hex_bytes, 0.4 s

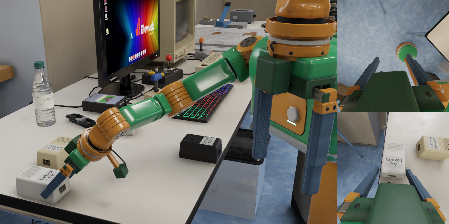R -254 470 761, -63 74 24, 35 0 94, 80. L 138 224 404, 0 100 0, -41 0 91, 80. Camera 507, 0 36 93, 100 0 0

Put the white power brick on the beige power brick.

92A8099177F69E081A016800800800800800800000
